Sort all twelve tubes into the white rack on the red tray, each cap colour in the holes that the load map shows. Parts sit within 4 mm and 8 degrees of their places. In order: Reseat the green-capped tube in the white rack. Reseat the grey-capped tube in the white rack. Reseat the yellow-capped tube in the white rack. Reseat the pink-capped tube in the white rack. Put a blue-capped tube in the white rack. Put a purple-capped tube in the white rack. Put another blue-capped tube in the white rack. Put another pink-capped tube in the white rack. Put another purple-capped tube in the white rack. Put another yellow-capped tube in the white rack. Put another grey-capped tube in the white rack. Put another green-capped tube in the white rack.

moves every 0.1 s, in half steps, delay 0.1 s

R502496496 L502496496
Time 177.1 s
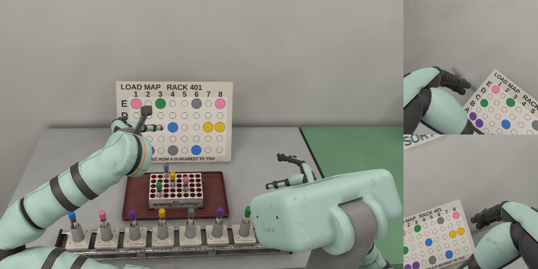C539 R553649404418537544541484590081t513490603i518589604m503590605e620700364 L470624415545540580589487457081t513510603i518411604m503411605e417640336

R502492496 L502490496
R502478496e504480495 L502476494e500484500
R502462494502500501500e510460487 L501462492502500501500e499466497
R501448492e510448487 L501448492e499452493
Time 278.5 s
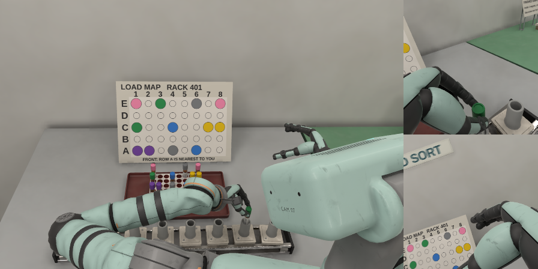C539 R553625404418537544541484590081t513490603i518589604m503590605e624672357 L540684401562577487479500402007t513475605i513449606m506463562e437661361

Lt500495498i500505498m500500499
Lt501492497i501508497m500500497
L501494498
L502476496m500500497
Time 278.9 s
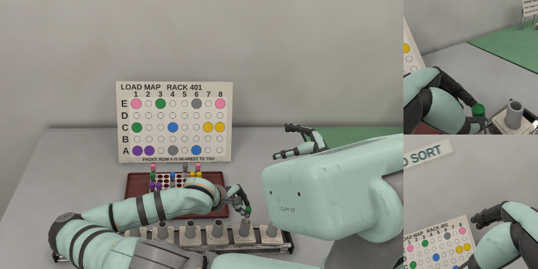C539 R553625404418537544541484590081t513490603i518589604m503590605e624672357 L540684401562577487479500402005t513475604i513451605m506463561e437661361

L502454496m500500497
L501440498
L501432498m500500497
L493438506500498500500
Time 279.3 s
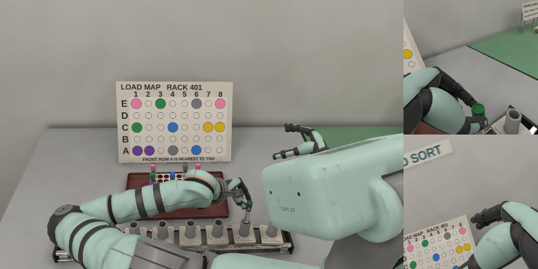C539 R553625404418537544541484590081t513490603i518589604m503590605e624672357 L540676401562577487480500402005t513474604i513451605m506463558e437656364

L479452517
L459468535500494500500m500500498
L442480549500492500500e470470474
L431488559500490500500
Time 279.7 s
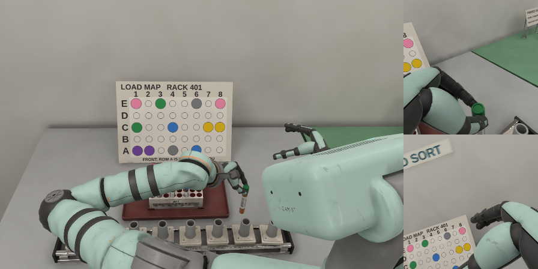C539 R553625404418537544541484590081t513490603i518589604m503590605e624672357 L534665406563577488482500402005t513474604i513451605m506463555e433646365

L427494564502488501500
L427496564502486501500
L427498564500486500500
L427498564500486500500
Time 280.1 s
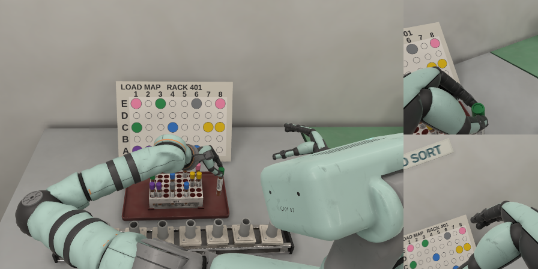C539 R553625404418537544541484590081t513490603i518589604m503590605e624672357 L518664420563577494491500400005t513474604i513451605m506463554e427640359

L424496565502484501500
L425496563502484501500
L427496564502484501500
L427498564502486501500
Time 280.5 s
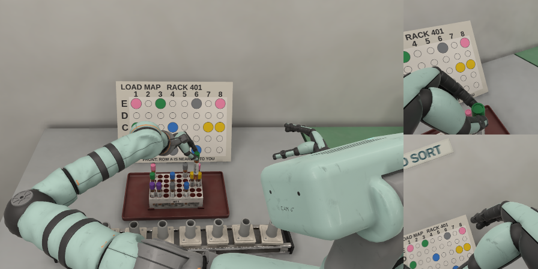C539 R553625404418537544541484590081t513490603i518589604m503590605e624672357 L501664435564577501501500400005t513474604i513451605m506463554e424636356

L429500563499488502500
L436508557499488502500
L447518547502490501500
L462530532502494501500
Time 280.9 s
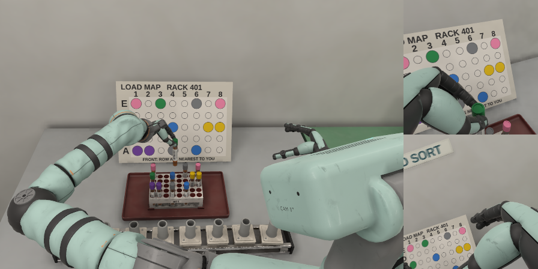C539 R553625404418537544541484590081t513490603i518589604m503590605e624672357 L485665450564577506511499401005t513474604i513451605m506463554e426637358

L477542518502494501500
L492554508
L500560500
L502550496
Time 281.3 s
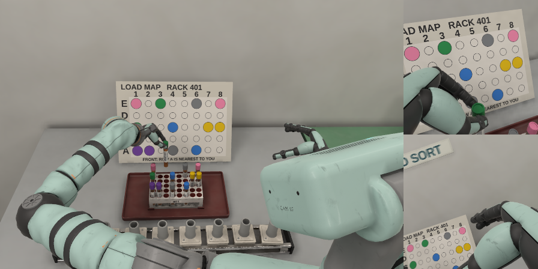C539 R553625404418537544541484590081t513490603i518589604m503590605e624672357 L479675455564577509514500401005t513474604i513451605m506463554e428643359

L503536497
L503518497499500502500
hold
hold
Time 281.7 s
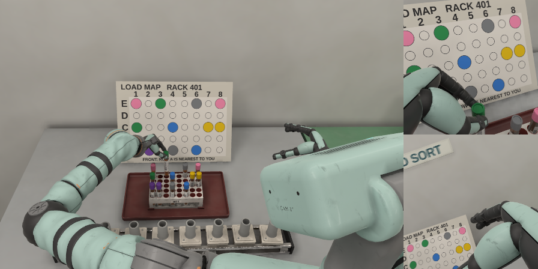C539 R553625404418537544541484590081t513490603i518589604m503590605e624672357 L479684455563577509514500401005t513474604i513451605m506463554e429648359

hold
L501500498504500500500
L501504498506500501500
L502510496
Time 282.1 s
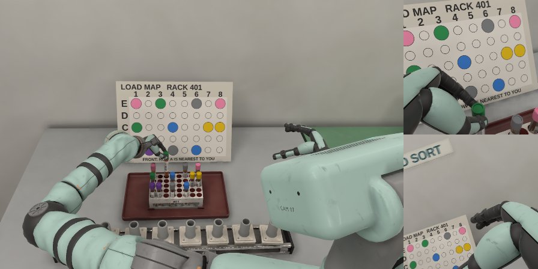C539 R553625404418537544541484590081t513490603i518589604m503590605e624672357 L479684455563577510514502401005t513474604i513451605m506463554e429648358

L502512496
L502508496
hold
hold
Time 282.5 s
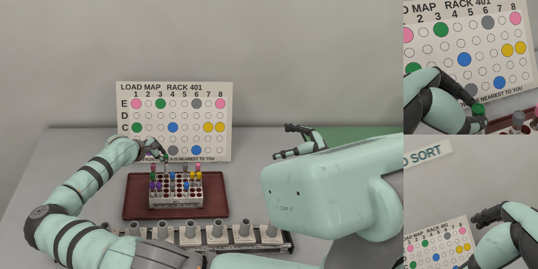C539 R553625404418537544541484590081t513490603i518589604m503590605e624672357 L479687455563577511514502401005t513474604i513451605m506463554e429650358

hold
L501510498
L501524498
L503528499
L501526498
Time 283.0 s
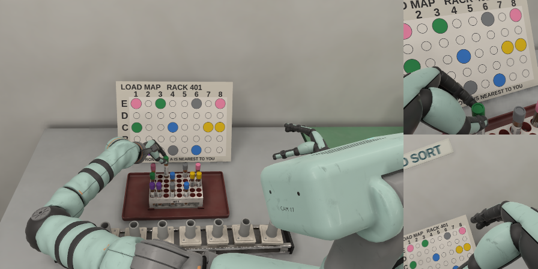C539 R553625404418537544541484590081t513490603i518589604m503590605e624672357 L479690455563577511514502401005t513474604i513451605m506463554e430651358

L502522496
L502516496
L502508496
hold
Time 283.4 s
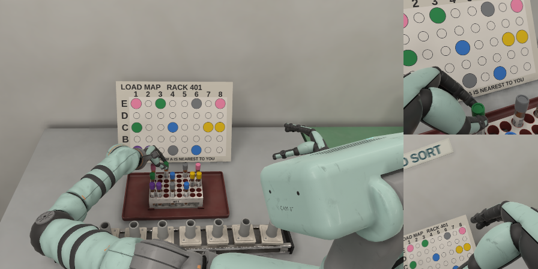C539 R553625404418537544541484590081t513490603i518589604m503590605e624672357 L479696455563577511514502401005t513474604i513451605m506463554e431655358

hold
hold
L503498499t500497500i501504499
L503500499t499500500i500501500
Lt500501500i500499500
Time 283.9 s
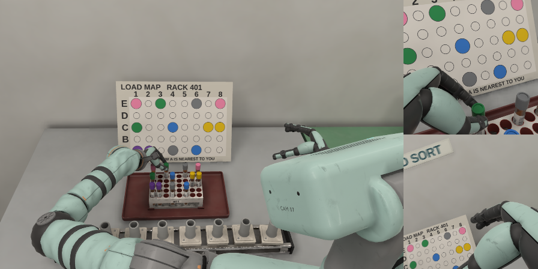C539 R553625404418537544541484590081t513490603i518589604m503590605e624672357 L479697455563577511514502401005t513475604i513450606m506463554e431655358

L502498496t500501500i499498500
Lt501502500i500498500
L502492496t501503500i500497500
L502472496t500508500i500490500m500501502
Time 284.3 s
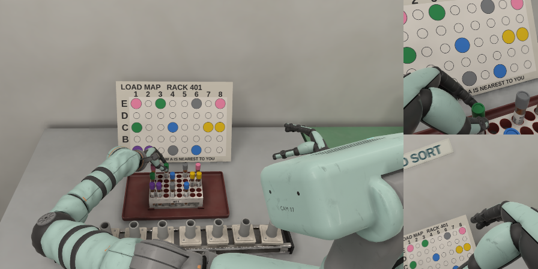C539 R553625404418537544541484590081t513490603i518589604m503590605e624672357 L479697455563577511514502401008t513477604i513448606m506463554e432655358

L502448496t500509500i500488500m500500504
L497434488500498500500t500506500
L491428474500496500500t500503500m499500505
L485430459498494499500m499500504
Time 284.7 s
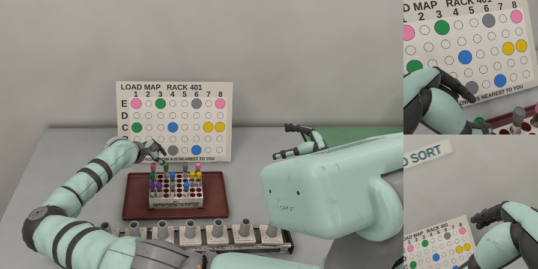C539 R553625404418537544541484590081t513490603i518589604m503590605e624672357 L478686454563577512516503401022t513485604i513437606m506463558e429650357

L478434445498494499500m500500504
L471442431498492499500
L468448423499490497500m500500501e464420432
L476460435499492497500e474422443
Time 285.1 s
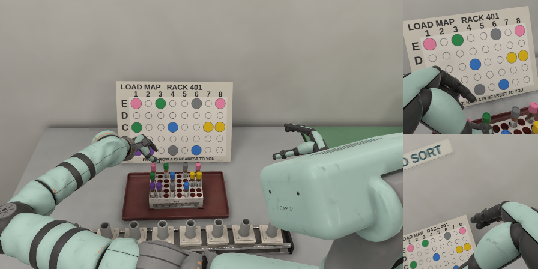C539 R553625404418537544541484590081t513490603i518589604m503590605e624672357 L472673441562577516522502403023t513485604i513436606m505464562e420635347

L482470451498494499500e490428463
L487476460498496499500e497426471
L484474461500496500500e504418471
L488478458498496499500e502446466
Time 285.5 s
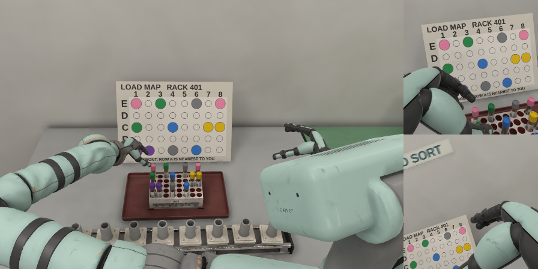C539 R553625404418537544541484590081t513490603i518589604m503590605e624672357 L468667431562576518527501404023t513485604i513436606m505464562e417618336

L489476454498496499500e487514449
L484470452500496500500e481552437
L479470452500496500500
L480472455498496499500
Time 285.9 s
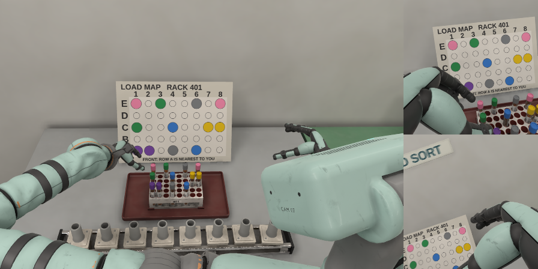C539 R553625404418537544541484590081t513490603i518589604m503590605e624672357 L464662422561577520530501405023t513485604i513436606m505464562e415617325

L485476463
L494486478
hold
hold
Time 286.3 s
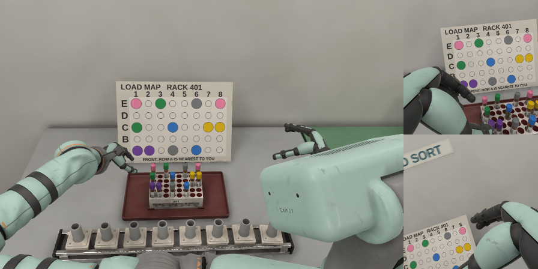C539 R553625404418537544541484590081t513490603i518589604m503590605e624672357 L461658415561576521532500405023t513485604i513436606m505464562e413624316

hold
L501496498
hold
hold
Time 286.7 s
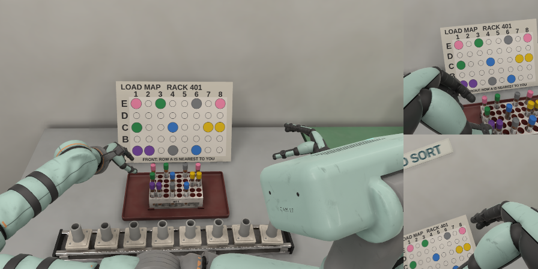C539 R553625404418537544541484590081t513490603i518589604m503590605e624672357 L461658416561576520532500405023t513485604i513436606m505464562e413624316

hold
hold
hold
hold
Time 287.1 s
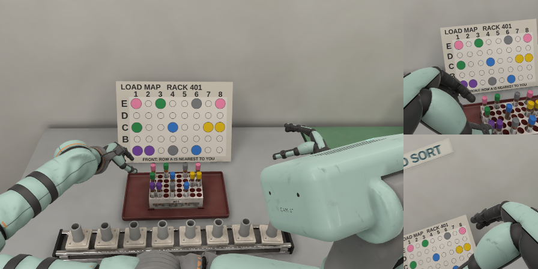C539 R553625404418537544541484590081t513490603i518589604m503590605e624672357 L461658416561576520532500405023t513485604i513436606m505464562e413624316

hold
hold
hold
hold
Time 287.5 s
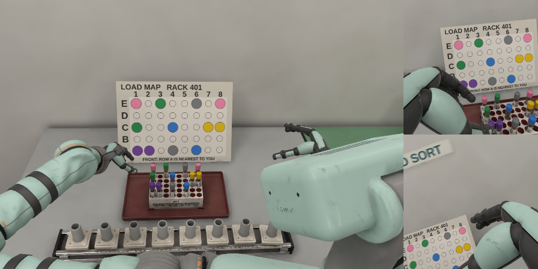C539 R553625404418537544541484590081t513490603i518589604m503590605e624672357 L461658416561576520532500405023t513485604i513436606m505464562e413624316

done
